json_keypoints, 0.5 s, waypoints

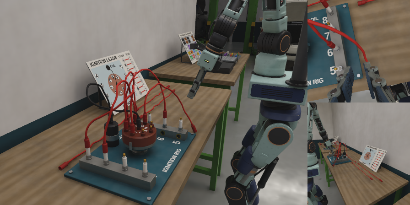R 303 319 1013, 37 2 -93, 4 -100 0, 24. Base. Camera 53 1239 1328, 39 -85 -36, -91 -42 0
{"arm": {"points": [259.3, 316.7, 1124.6, 302.3, 340.4, 1012.9, 303.9, 296.8, 1012.8]}, "base": [0.0, 0.0, 0.000]}

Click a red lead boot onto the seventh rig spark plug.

{"arm": {"points": [236.1, 303.9, 1001.0, 273.0, 322.0, 886.2, 267.8, 278.7, 886.0]}, "base": [0.1, -0.3, 0.000]}
